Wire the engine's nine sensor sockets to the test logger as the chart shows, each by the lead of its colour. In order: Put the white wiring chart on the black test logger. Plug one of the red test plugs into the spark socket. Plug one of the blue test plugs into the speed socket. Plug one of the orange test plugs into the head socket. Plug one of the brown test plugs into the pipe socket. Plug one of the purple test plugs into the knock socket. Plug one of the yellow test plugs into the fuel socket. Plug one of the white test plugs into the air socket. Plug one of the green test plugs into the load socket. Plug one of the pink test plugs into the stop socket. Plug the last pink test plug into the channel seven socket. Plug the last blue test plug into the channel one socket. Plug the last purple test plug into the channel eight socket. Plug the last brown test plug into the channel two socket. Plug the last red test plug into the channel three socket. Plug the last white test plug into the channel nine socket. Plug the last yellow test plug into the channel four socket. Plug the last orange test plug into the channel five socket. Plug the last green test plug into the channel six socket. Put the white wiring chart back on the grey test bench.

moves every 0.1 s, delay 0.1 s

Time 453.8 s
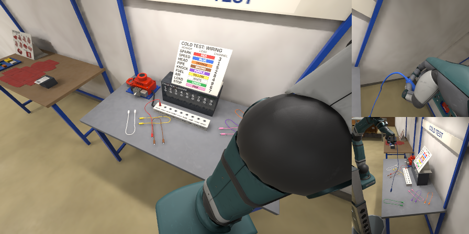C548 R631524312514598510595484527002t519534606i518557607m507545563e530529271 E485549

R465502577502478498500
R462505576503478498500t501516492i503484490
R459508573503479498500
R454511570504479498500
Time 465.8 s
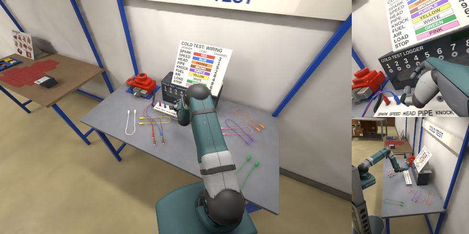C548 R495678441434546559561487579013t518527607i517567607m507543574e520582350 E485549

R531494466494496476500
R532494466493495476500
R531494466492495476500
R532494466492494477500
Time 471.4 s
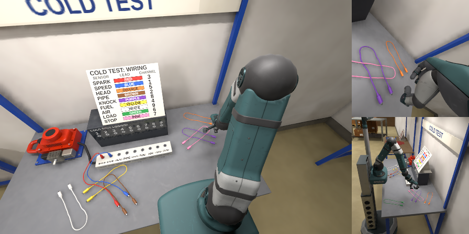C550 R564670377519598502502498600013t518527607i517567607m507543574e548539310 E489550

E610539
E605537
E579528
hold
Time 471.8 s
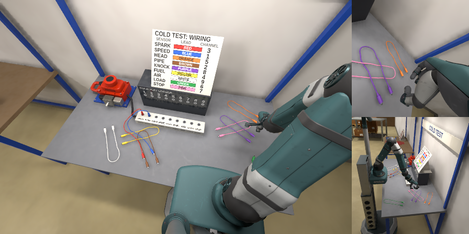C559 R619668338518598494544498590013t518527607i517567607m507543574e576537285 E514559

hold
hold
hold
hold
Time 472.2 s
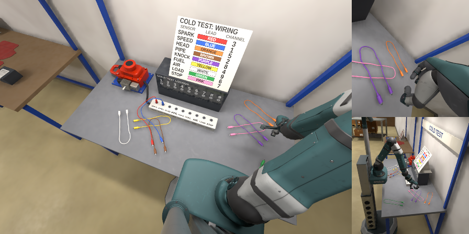C561 R630667325517598492554498584013t518527607i517567607m507543574e581536277 E521561

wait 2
R505502504
R511506511
R520510519
R527514526
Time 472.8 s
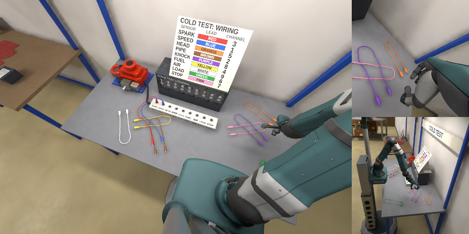C561 R632668328517598492554498584013t518527607i517567607m507543574e583537279 E521561

R535517533500501500500
R539520537
R541521539501501500500
R539521537501501500500
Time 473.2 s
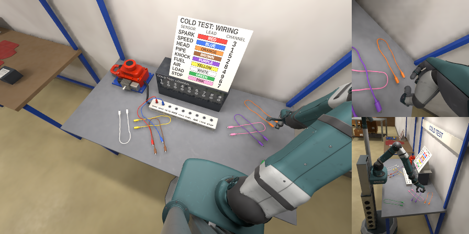C561 R646676341516598491554498584013t518527607i517567607m507543574e593548288 E521561

R526523525
R512526512
R503524503
R500520500
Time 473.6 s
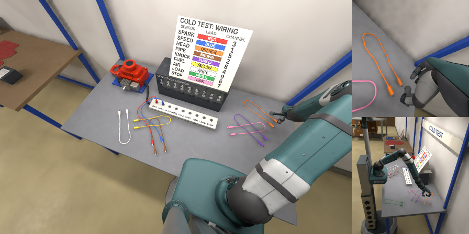C561 R657686351516598491555499584013t518527607i517567607m507543574e601560296 E521561

R500512500
hold
hold
hold
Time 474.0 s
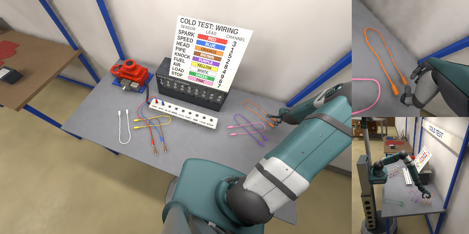C561 R658692352516598492555498584013t518527607i517567607m507543574e603564298 E521561

R500507500
R500515499
R500521499
R500523499
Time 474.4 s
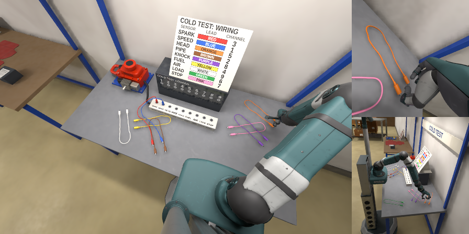C561 R658696351516598492555498584013t518527607i517567607m507543574e604567299 E521561

R499524499
R499523500
R500520500
R500516500
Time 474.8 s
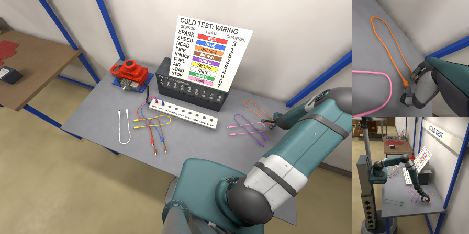C561 R657706351516598492555498584013t518527607i517567607m507543574e607574302 E521561

R500508500
hold
hold
Rt500505500i500495500
hold
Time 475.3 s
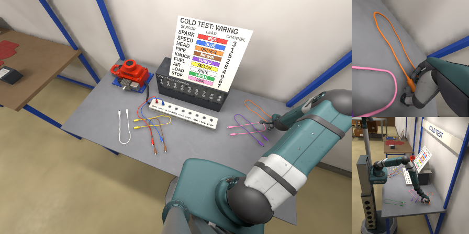C561 R658709351516598492555498584013t517527606i517567607m507543574e608578303 E521561

hold
R500501500i500495500
Rt500501500
Rt500498500i501495500
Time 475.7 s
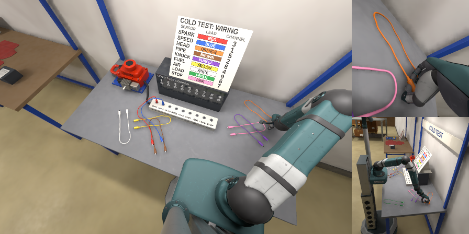C561 R658709351516598492555498584005t517532606i518561607m507543574e608578303 E521561

Rt500501499i500498499
Rt501508496i501493496m500500497
Rt502515492i502489493
Rt502515492i503488492m500500497
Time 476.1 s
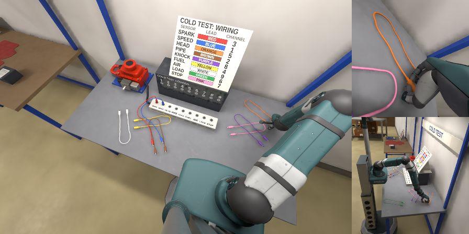C561 R657709351516598492555498584004t517532606i518558607m507543574e608578303 E521561

R500499500t502516493i503486493m500500497
R500498500m500500497
R500497500t502511495i502489495m500500497
R500495500t501507497i501493497m500500497
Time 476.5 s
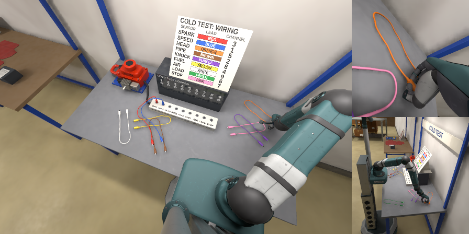C561 R657709351516598492555498584001t517535606i519557607m507543569e608578303 E521561

R500492500t501506497i501494497m500500497
R500490500m500500497
R500487500m500500497
R500486500
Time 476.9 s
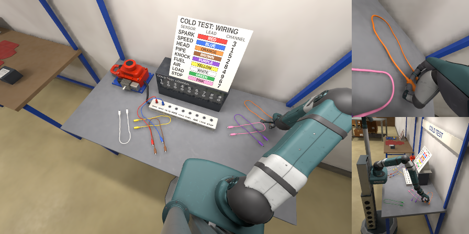C561 R657706351516598492555498584001t517534606i518558607m507543566e608575302 E521561

R500490500
R500495500m500501499
hold
hold
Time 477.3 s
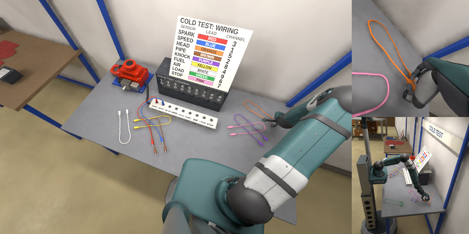C561 R657701351516598492555498584002t517534606i518558607m507544564e606572301 E521561

hold
hold
R501485500
R502469500499500500500
R505451499497499501500t502507496i502493496
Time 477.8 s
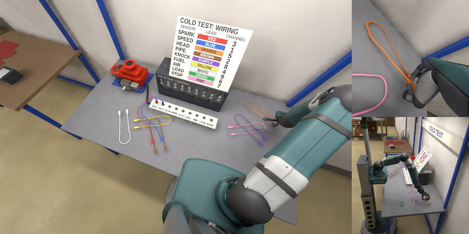C561 R658697351517598492555498584002t517534606i518558607m507544563e606570300 E521561

R509440499495499503500m500501499
R513430499494499504500t502508496i502492496
R515425499493498504500t501510496i501490495
R517423498493498504500t501511494i501489493
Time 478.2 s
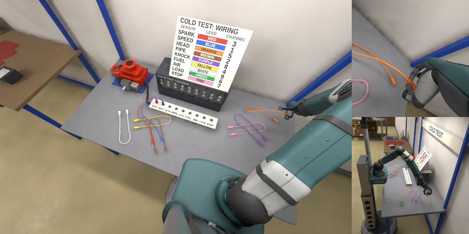C561 R662671351513598485553506584002t518534606i520557607m507545562e599555293 E521561

R518423498493498504500t502513493i502488492
R518423498494498503500t503515492i503487492
R519423498494498503500i503486491
R519424497495498503500t502516492i503485491
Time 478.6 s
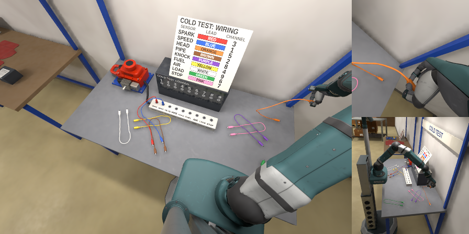C561 R669638350509597477550516585002t518535606i518557607m507545562e592545284 E521561

R519426497495498502500
R517433498496498502500
R516438498497499502500
R514446498497499502500
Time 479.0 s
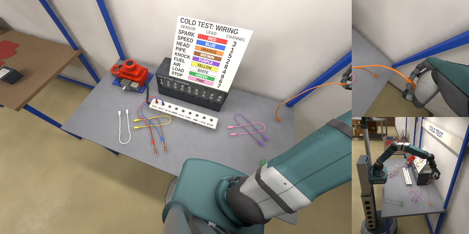C561 R676608349507595471547523585001t518535606i519557607m507545562e592544282 E521561

R512452498
R505460497498499502500
R498465495497498502500
R489472493497498503500
